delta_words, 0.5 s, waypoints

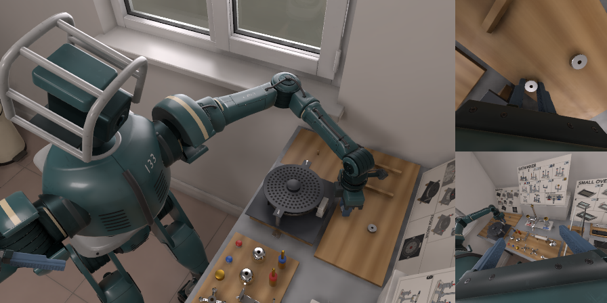R -288 536 206, 88 47 8, 4 10 -99, 110. L 291 970 643, 0 100 1, 0 1 -100, 24. Base. Camera 994, -4 74 68, 100 6 0

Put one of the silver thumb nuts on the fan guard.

L up 24 tipaway 0 close 24
